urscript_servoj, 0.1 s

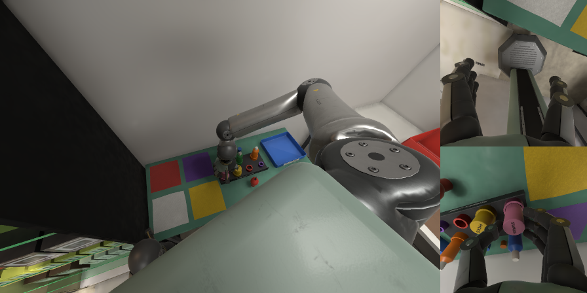R joints 67 52 -105 114 -65 -33 84, 395 -263 83, 11 -7 -99, 43 90 -1, 35, tips 0 -27 145, 23 24 147, 0 26 147, -23 24 147. L joints -15 32 -54 134 28 -101 123, 211 105 102, 0 0 -100, 0 -100 0, 126, tips 0 76 145, 23 -74 147, 0 -74 147, -23 -74 147. Torso joints 869. Base. Camera 108 -46 805, 48 -32 -82, -55 -83 0
servoj([1.1765, 0.9028, -1.8251, 1.9939, -1.1409, -0.5726, 1.4718]) # right
rq_move(184) # right
set_thumb([0.000, -0.027, 0.145]) # right
set_index([0.023, 0.024, 0.147]) # right
set_middle([0.000, 0.026, 0.147]) # right
set_ring([-0.023, 0.024, 0.147]) # right
servoj([-0.2561, 0.5516, -0.9490, 2.3429, 0.4826, -1.7675, 2.1457]) # left
rq_move(0) # left
set_thumb([0.000, 0.076, 0.145]) # left
set_index([0.023, -0.074, 0.147]) # left
set_middle([0.000, -0.074, 0.147]) # left
set_ring([-0.023, -0.074, 0.147]) # left
set_torso([0.869])
set_base([0.000, 0.000, 0.0000])

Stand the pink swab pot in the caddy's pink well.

servoj([1.1572, 0.8960, -1.8298, 1.9706, -1.1135, -0.5826, 1.4482]) # right
rq_move(215) # right
set_thumb([0.000, -0.025, 0.145]) # right
set_index([0.023, 0.025, 0.147]) # right
set_middle([0.000, 0.023, 0.147]) # right
set_ring([-0.023, 0.025, 0.147]) # right
